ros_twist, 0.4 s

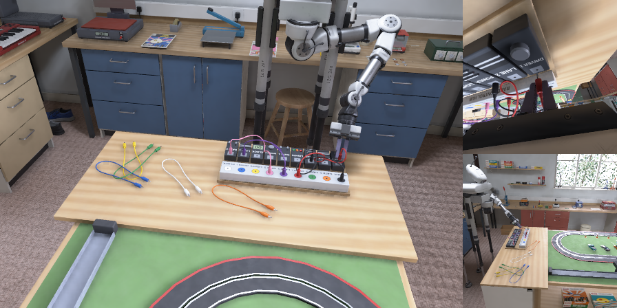R 585 198 80, 69 -9 -72, 14 99 1, 11. Base. Camera 1771 -43 890, -80 -12 -58, -17 99 2

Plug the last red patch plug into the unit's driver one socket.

twist: {linear: {x: 0.000, y: 0.000, z: -0.021}, angular: {x: 0.00, y: 0.00, z: 0.00}}
gripper: {position: 0.000}
cmd_vel: {linear: {x: 0.000, y: 0.000}, angular: {z: 0.000}}
